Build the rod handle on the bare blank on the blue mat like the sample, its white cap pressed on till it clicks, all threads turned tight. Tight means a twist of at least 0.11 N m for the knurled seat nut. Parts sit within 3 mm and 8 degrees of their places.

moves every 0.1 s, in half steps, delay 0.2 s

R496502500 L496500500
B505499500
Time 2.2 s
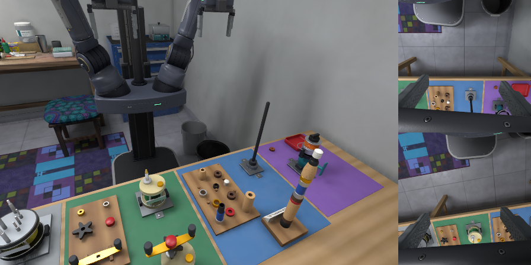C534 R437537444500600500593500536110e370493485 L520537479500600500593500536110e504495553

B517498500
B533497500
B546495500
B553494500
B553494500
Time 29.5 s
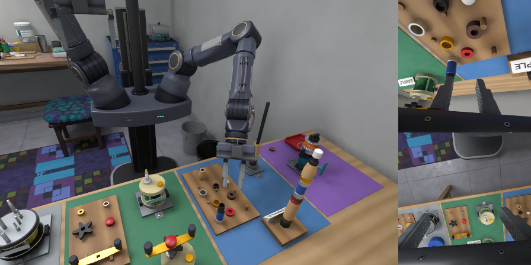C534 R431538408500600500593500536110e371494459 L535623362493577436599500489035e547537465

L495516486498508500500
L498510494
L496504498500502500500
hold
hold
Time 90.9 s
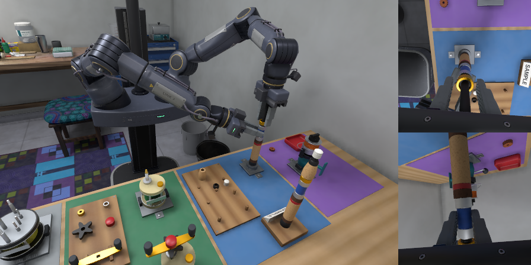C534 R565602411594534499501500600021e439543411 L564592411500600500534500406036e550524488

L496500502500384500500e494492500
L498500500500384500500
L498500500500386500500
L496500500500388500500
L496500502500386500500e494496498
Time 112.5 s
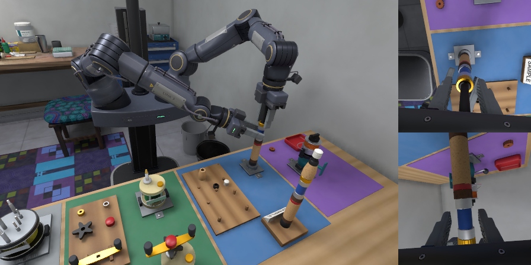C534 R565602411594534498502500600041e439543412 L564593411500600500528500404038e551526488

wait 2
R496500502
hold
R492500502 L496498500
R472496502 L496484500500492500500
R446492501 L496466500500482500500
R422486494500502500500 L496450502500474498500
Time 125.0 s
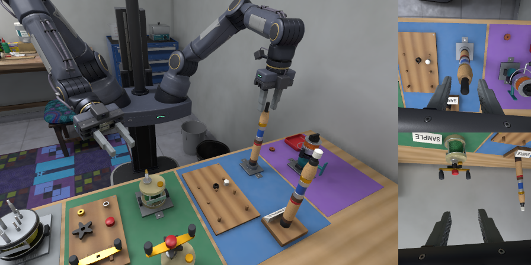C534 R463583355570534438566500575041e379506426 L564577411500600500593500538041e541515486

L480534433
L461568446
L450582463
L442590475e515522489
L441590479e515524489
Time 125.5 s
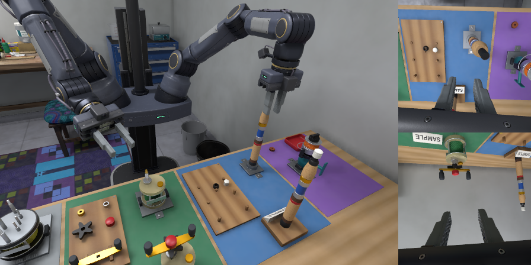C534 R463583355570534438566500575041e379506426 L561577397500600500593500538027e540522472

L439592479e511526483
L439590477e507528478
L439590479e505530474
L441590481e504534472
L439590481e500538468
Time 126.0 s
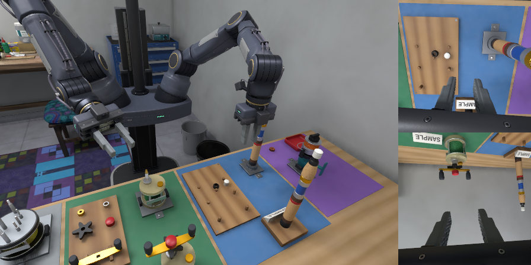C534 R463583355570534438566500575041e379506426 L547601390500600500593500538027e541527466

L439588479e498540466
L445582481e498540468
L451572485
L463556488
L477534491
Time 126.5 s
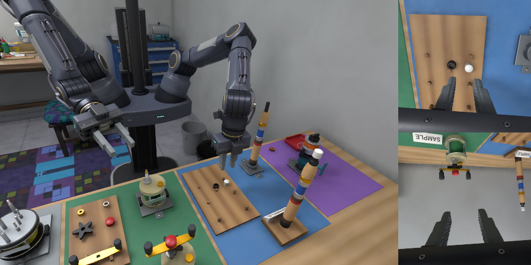C534 R463583355570534438566500575041e379506426 L532623385500600500593500538027e538536457

L486518495
L490510499
L494504500
hold
hold
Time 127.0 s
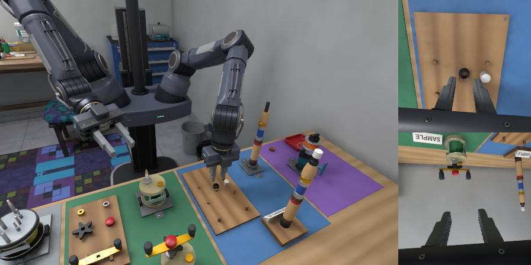C534 R463583355570534438566500575041e379506426 L526632383500600500593500538027e537540452

hold
hold
hold
L500500500
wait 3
L496518502
L496532502
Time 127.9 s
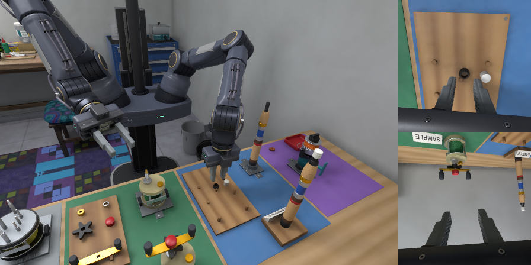C534 R463583355570534438566500575041e379506426 L527632383500600500593500538027e537540452

L498540502
L498536500
L498532500
L498522500
L498514502
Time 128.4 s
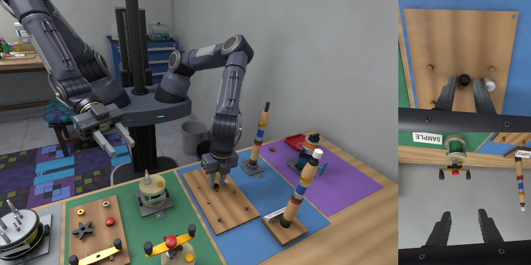C534 R463583355570534438566500575041e379506426 L526640383500600500593500538027e537544450

hold
hold
L498500500500500500473
hold
hold
hold
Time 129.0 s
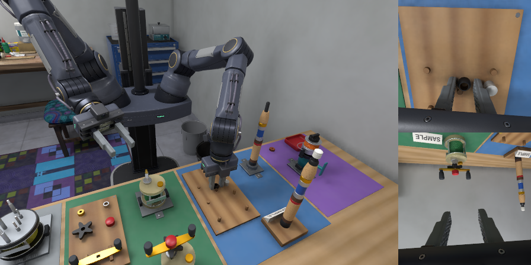C534 R463583355570534438566500575041e379506426 L527643383500600500593500538027e537545450

hold
hold
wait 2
L496478502
L498452502
L502432506e512470527
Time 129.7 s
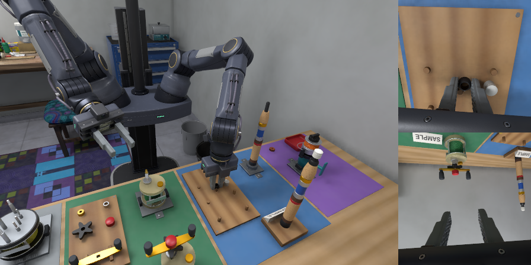C534 R463583355570534438566500575041e379506426 L526642383500600500593500538020e537545450

L509424512e516466535
L517414521e517456545
L524404529e517448553
L528402532e515450555
L528400534e513452557
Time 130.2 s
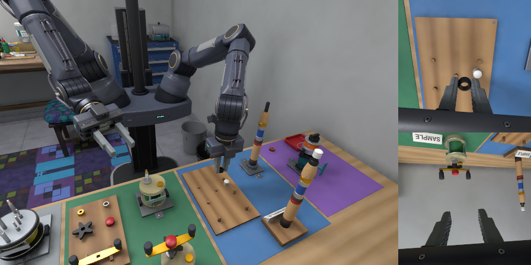C534 R463583355570534438566500575041e379506426 L529623386500600500593500538020e538536456

L528404532e509458554
L528400532e505460554
L528402532e503466550
L528402534e503468548
L532404534
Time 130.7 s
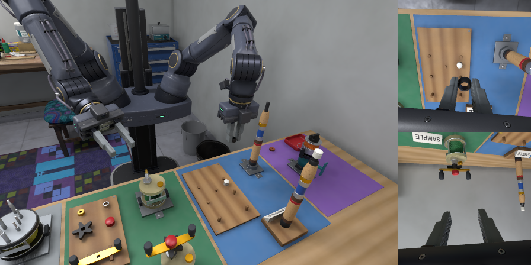C534 R463583355570534438566500575041e379506426 L537597395500600500593500538020e539523469

L540410536
L554422539
L567432542
L571454542
L564474534
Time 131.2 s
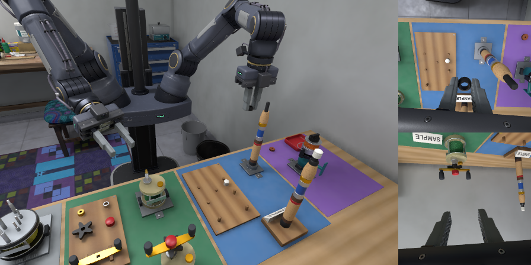C534 R463583355570534438566500575041e379506426 L549573404500600500593500538020e537514480

L550490525
L531498516500500498500
L517500511
L506500506
hold
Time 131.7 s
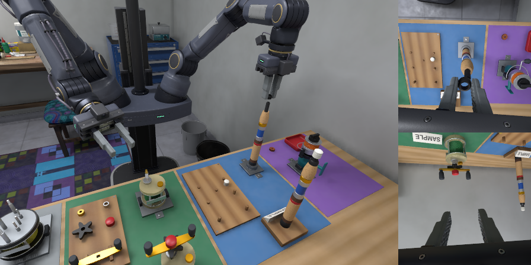C534 R463583355570534438566500575041e379506426 L562568411500600500593500538020e539513485

L498502500
hold
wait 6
L494510502
L494520502
L496522502
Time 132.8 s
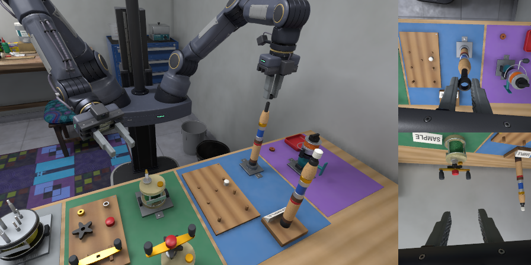C534 R463583355570534438566500575041e379506426 L564568411501600500593500538020e539513486

L498520500
L498522500e516514503
L496526500
L496530502
L496530500
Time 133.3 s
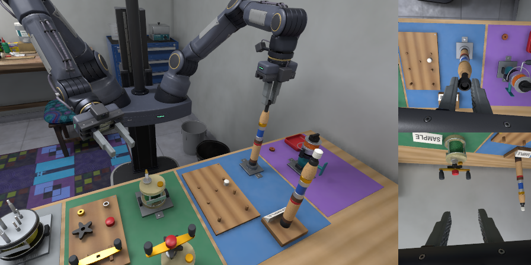C534 R463583355570534438566500575041e379506426 L564574411501600500593499538020e540514486

L496526500
L496518500500500500513
L496510502
hold
hold
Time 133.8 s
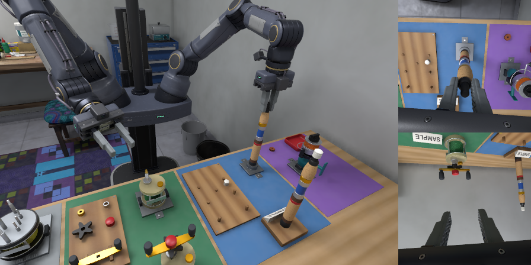C534 R463583355570534438566500575041e379506426 L564580411501600500593499538020e542515486

hold
hold
L498500500
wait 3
L496476502
L498454496
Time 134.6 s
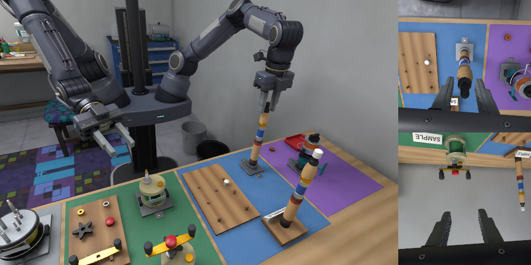C534 R463583355570534438566500575041e379506426 L564581411501600500593500538033e542515486

L506452474
L513474449
L508518433
L492556430
L471582446
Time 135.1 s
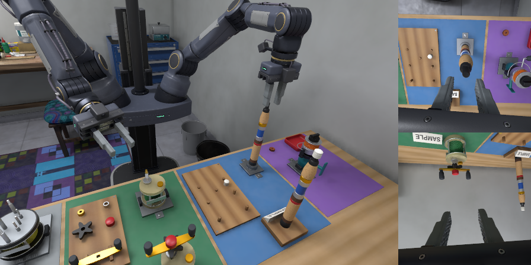C534 R463583355570534438566500575041e379506426 L565572406500600500593500538033e541517480

L456592464e515536477
L447596479e517530489
L443598483
L443596485
L441598485
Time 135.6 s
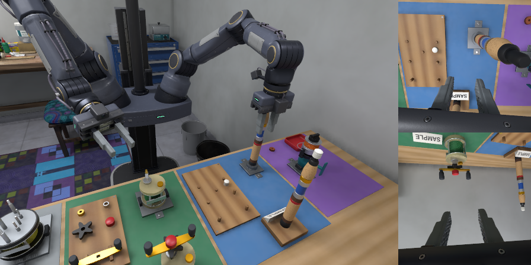C534 R463583355570534438566500575041e379506426 L560590394501600500593499538033e542527469

L441596485
L443594485
L447588485e506542472
L451580489
L463560492
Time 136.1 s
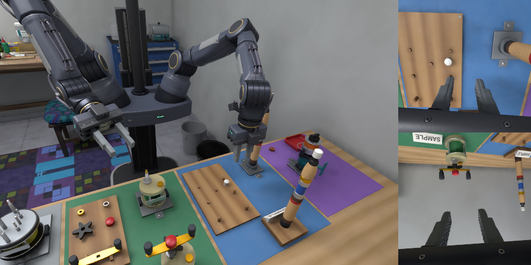C534 R463583355570534438566500575041e379506426 L544618389501600500593499538033e542533462

L474540495
L486520497
L490512499
hold
hold
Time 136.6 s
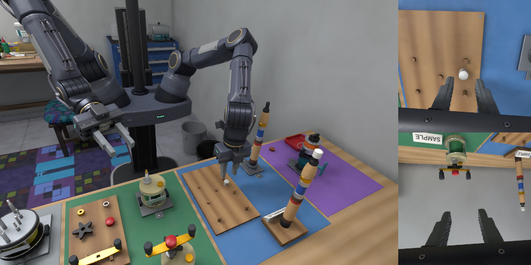C534 R463583355570534438566500575041e379506426 L536632387501600500593499538033e541539457

hold
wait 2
L500500500
hold
hold
L498500502
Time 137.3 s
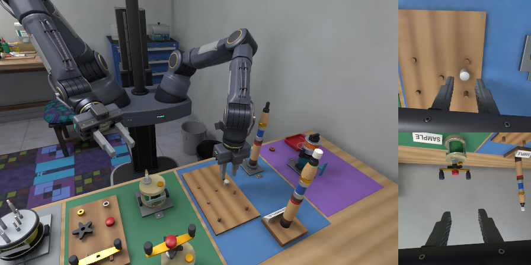C534 R463583355570534438566500575041e379506426 L536632386501600500593500538033e540539456

hold
L498502502
L496516500
L496532500
L498538500
L498536500
L498530502
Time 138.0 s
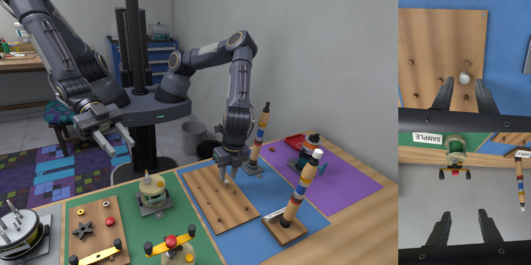C534 R463583355570534438566500575041e379506426 L536636387500600500593500538033e541541455

L496524500
L498514502
hold
hold
L496498500500500500467
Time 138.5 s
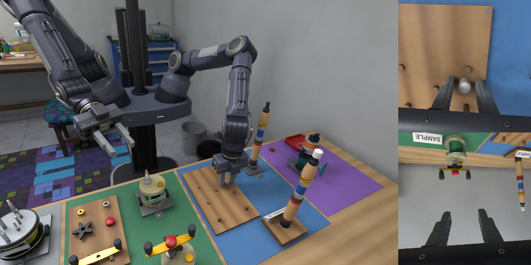C534 R463583355570534438566500575041e379506426 L536642387500600500593500538033e541544454

hold
hold
hold
hold
hold
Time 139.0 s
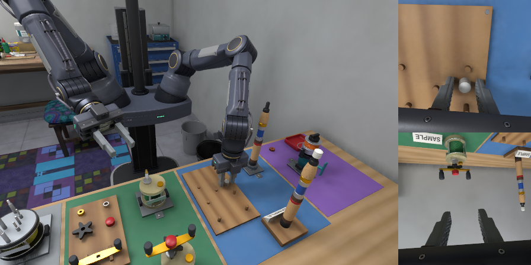C534 R463583355570534438566500575041e379506426 L536642387500600500593500538029e541544454

hold
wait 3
L498480500
L498456500
L502434502e509474525
L506426506e512472529
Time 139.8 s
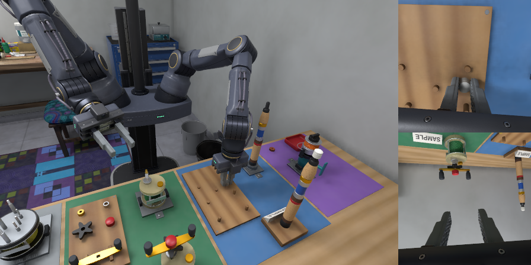C534 R463583355570534438566500575041e379506426 L536641387500600500593500538017e541544454

L517414509e512466535
L523408511
L529402512
L529402512
L527402514
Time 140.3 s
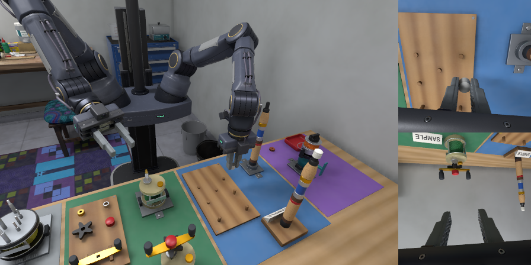C534 R463583355570534438566500575041e379506426 L539620388501600500593500538017e541534461

L529400514
L527402512
L527404512e503486522
L529402518
L536408528
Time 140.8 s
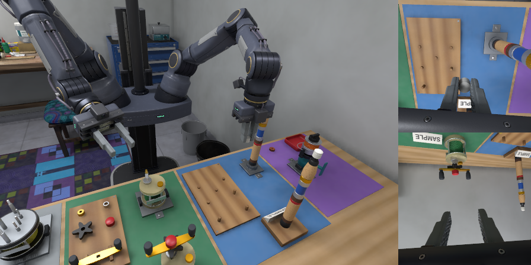C534 R463583355570534438566500575041e379506426 L547594391500600500593500538017e539524468

L539418544
L541430558
L540454564
L532476560
L523490547
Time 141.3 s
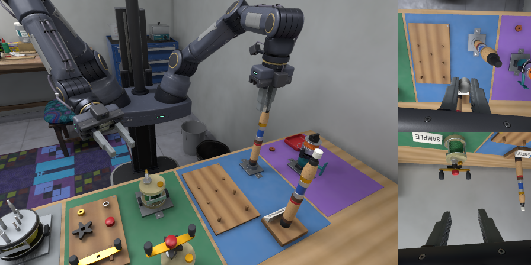C534 R463583355570534438566500575041e379506426 L557571400500600500593500538017e539518476

L514496531
L505502518
L501502510
hold
L498500502
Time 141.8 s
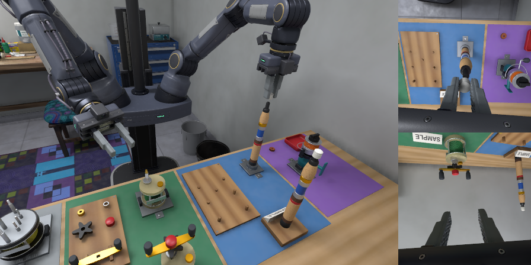C534 R463583355570534438566500575041e379506426 L563568411500600500593500538017e539514485

hold
hold
L496512502
L496520502
L496522502
L496518500
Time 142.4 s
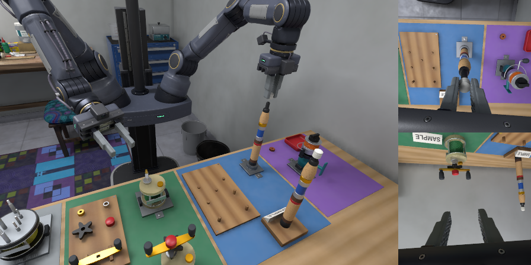C534 R463583355570534438566500575041e379506426 L564569411500600500593500538017e539514486

L496518502
L498518500
L498518500
L498522502
L498524502
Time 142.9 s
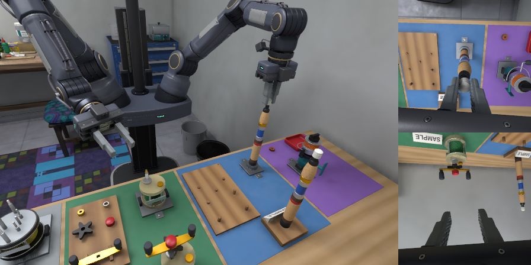C534 R463583355570534438566500575041e379506426 L564574411500600500593500538017e540514486

L498532502
hold
hold
L498530502
hold
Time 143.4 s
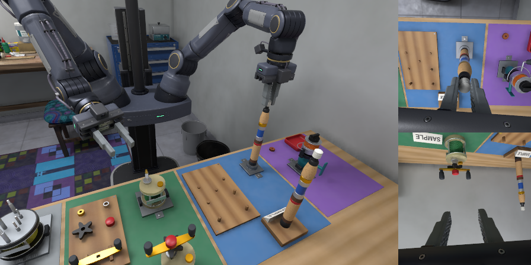C534 R463583355570534438566500575041e379506426 L564575411501600499593500538017e540514486

L498528502
L498520502
L498512502
L498506502e512512503
L498500502
L498498502
L498496502
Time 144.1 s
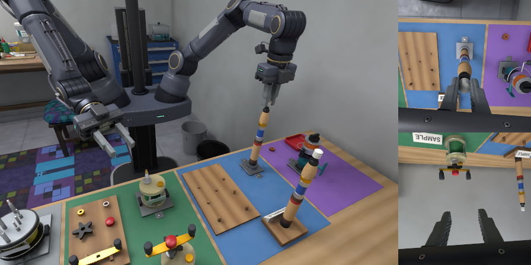C534 R463583355570534438566500575041e379506426 L564575411501600500593500538017e541515486

hold
hold
L498496500500500500528
hold
hold
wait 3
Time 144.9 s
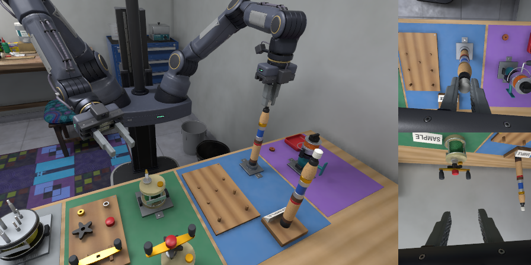C534 R463583355570534438566500575041e379506426 L564575411500600500593500538017e541515486

hold
hold
L496488502
L496466502
L483454511
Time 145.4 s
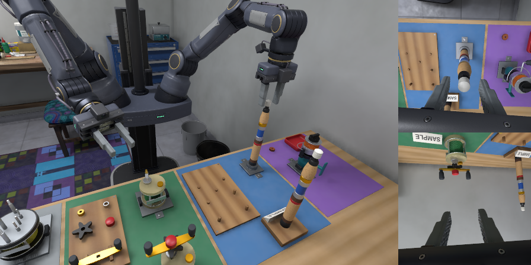C534 R463583355570534438566500575041e379506426 L564574411500600500593500538045e541515486

L459458524
L434474540
L419486551
L415494555
L415498553
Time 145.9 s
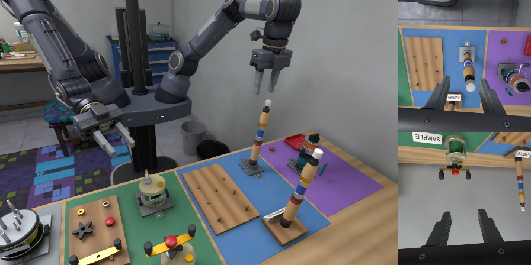C534 R463583355570534438566500575041e379506426 L557565416500600500593500538045e537509492

L430500542
L450500531
L469500518
L481500511
hold
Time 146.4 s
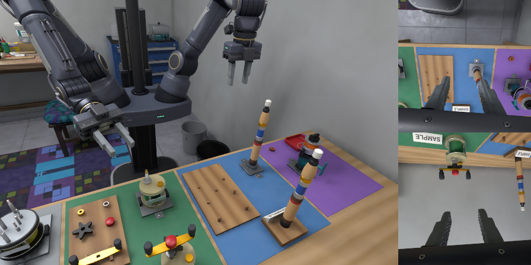C534 R463583355570534438566500575041e379506426 L538565428501600500593499538045e528501505

hold
hold
hold
hold
hold
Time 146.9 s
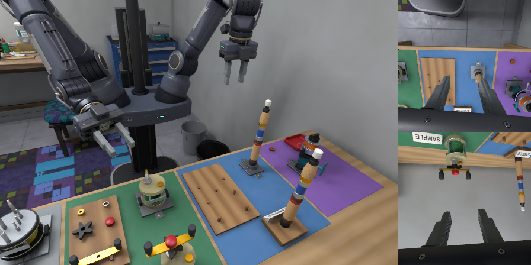C534 R463583355570534438566500575041e379506426 L536564429500600500593500538045e527500506

hold
hold
hold
hold
hold
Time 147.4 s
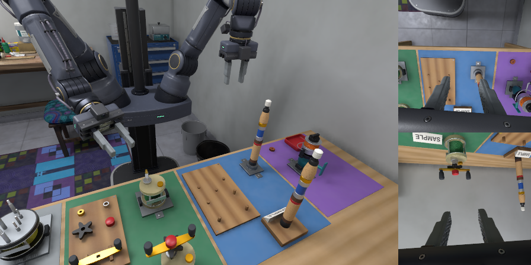C534 R463583355570534438566500575041e379506426 L536564429500600500593500538045e527500506

done
